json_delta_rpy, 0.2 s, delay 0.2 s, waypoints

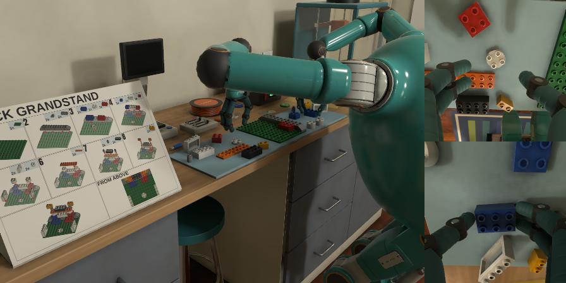R 441 -214 32, 0 0 -100, 100 8 0, 48, tips 0 -33 146, 12 32 147, -12 32 147. L 462 211 77, 1 0 -100, 0 -100 0, 57, tips 0 38 146, 12 -36 147, -12 -37 147. Base. Camera -319 1129 494, 65 -67 -37, -72 -70 0

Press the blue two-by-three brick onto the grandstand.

{"right": {"position": {"x": 0.5, "y": 0.0, "z": -0.6}, "rotation": {"roll": -0.3, "pitch": 0.4, "yaw": -0.5}, "grip": 0.24, "thumb": {"thumb_x": 0.0, "thumb_y": 2.3, "thumb_z": 0.1}, "index": {"index_x": 0.0, "index_y": -2.3, "index_z": 0.0}, "middle": {"middle_x": 0.0, "middle_y": -2.3, "middle_z": 0.0}}, "left": {"position": {"x": 0.6, "y": -0.5, "z": -0.3}, "rotation": {"roll": 0.1, "pitch": 0.0, "yaw": 0.1}, "thumb": {"thumb_x": 0.0, "thumb_y": -0.2, "thumb_z": -0.1}, "index": {"index_x": 0.0, "index_y": -0.3, "index_z": 0.0}, "middle": {"middle_x": 0.0, "middle_y": 0.2, "middle_z": 0.0}}, "base": {"forward": 0.5, "left": 0.0, "turn_left": 0.0}}
